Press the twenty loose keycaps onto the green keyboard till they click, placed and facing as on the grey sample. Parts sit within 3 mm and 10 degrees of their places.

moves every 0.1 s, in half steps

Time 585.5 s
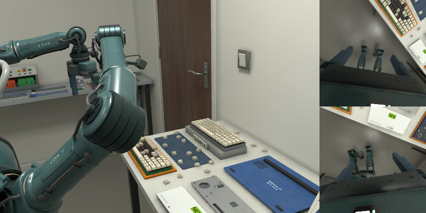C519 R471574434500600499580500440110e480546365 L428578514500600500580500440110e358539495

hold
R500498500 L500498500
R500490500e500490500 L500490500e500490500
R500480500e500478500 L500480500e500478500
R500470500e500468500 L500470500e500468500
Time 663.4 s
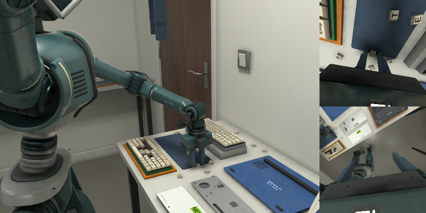C519 R500517399499600500510500401110e455489345 L528650508501600500590499543028e471578553

hold
hold
L500500500500500500481
hold
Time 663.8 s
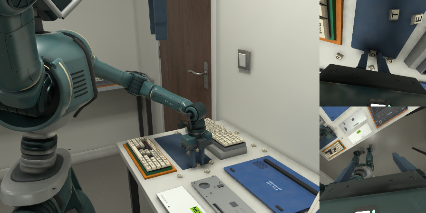C519 R500517399499600500510500401110e455489345 L528651508501600500590499543021e471578553

hold
hold
hold
L500502500500500500493
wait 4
L497486503
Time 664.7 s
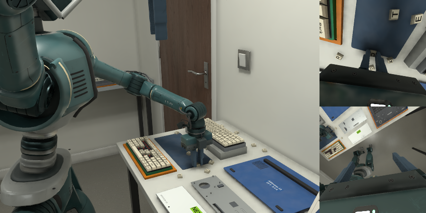C519 R500517399499600500510500401110e455489345 L528650508501600500590499543017e471578553

L489470506
L461452524500502500500
L428446543
L402462559500504500500
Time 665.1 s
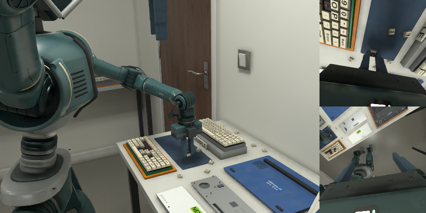C519 R500517399499600500510500401110e455489345 L517640514502600500591498542017e465574563

L388484565
L381496570500504503500
L381500570500504503500
L383502569499504501500
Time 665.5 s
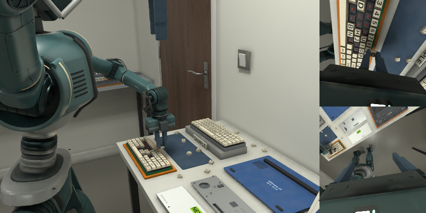C519 R500517399499600500510500401110e455489345 L491639529502600501592498539017e444566580

L385504566499504501500
L400512558
L423516546501502501500
L452514529
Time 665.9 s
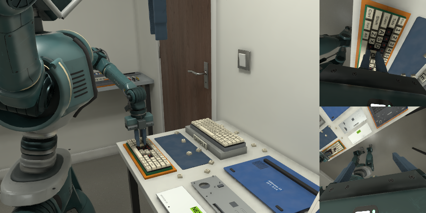C519 R500517399499600500510500401110e455489345 L472640539501600500593499537017e424555588

L475510515500502500500
L489506506
hold
hold
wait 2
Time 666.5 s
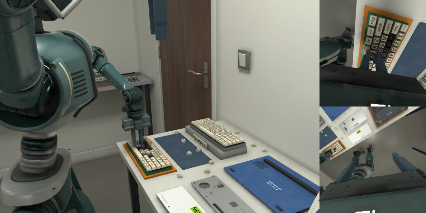C519 R500517399499600500510500401110e455489345 L469642541501600500593499536017e422553588

L503504500
L503510500
L500508500501500501500
hold
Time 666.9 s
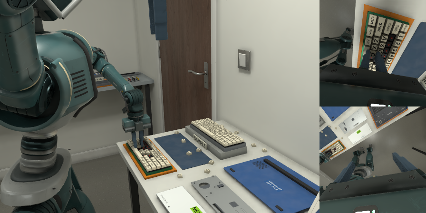C519 R500517399499600500510500401110e455489345 L469643541501600501593499536017e422554588

hold
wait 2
L500500500500500500510
L500500500500500500504
L500498500
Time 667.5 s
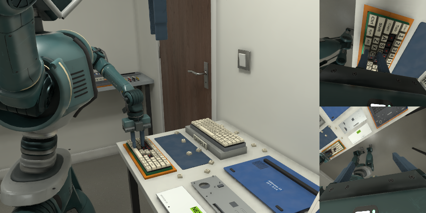C519 R500517399499600500510500401110e455489345 L469643541501600501593499536021e422554588

L500496500
L501494501
hold
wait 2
L499500499500500500486
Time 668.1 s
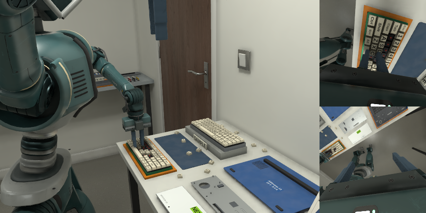C519 R500517399499600500510500401110e455489345 L469642541501600501593499536021e422553588

hold
hold
hold
hold
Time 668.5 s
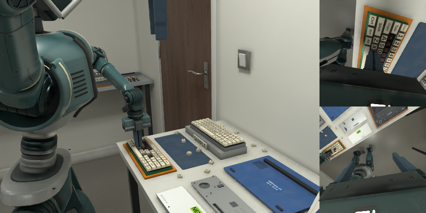C519 R500517399499600500510500401110e455489345 L469642541501600501593499536003e422553588

hold
L500502500
L500506500
L500510500
L501512501
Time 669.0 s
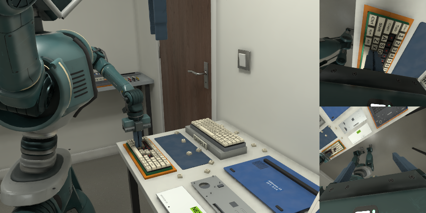C519 R500517399499600500510500401110e455488345 L469643541501600501593499536003e422554588

L500516503
L499520501
L500522500
hold
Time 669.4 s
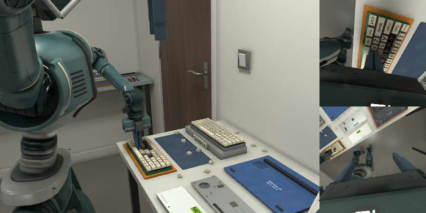C519 R499517398499600500510500401110e455488345 L469643541501600501593499536004e422554588

L499514501
L499500501
L500494500
L500492500
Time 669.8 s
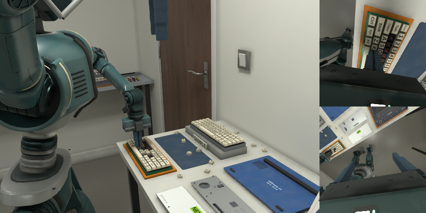C519 R500517399499600500510500401110e455489345 L469643541501600501593499536003e422554588

hold
hold
hold
L504492501500498500525
L512486505500492500500
